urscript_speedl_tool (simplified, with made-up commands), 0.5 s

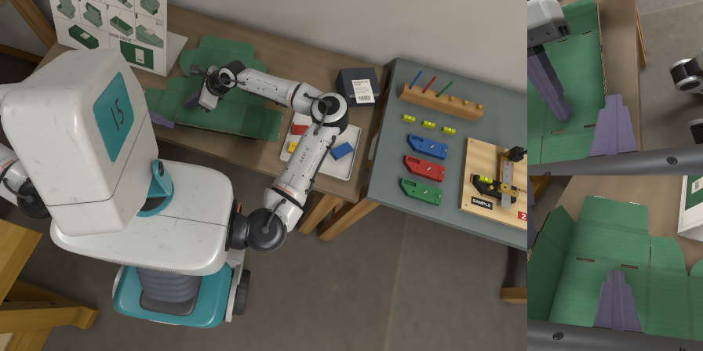R -210 909 609, -62 77 13, 18 -3 98, 0. L -252 869 503, 66 75 4, -17 21 -96, 0. Base. Camera 929, 4 93 36, 100 -5 0

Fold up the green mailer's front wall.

right: speedl(in_tool([0.000, 0.000, 0.000, 0.00, 0.00, 0.00]), a=5)
right: rq_move(255)
left: speedl(in_tool([-0.038, -0.080, 0.044, 0.00, 0.00, 0.00]), a=5)
left: rq_move(255)
set_base([0.000, 0.000, 0.000])
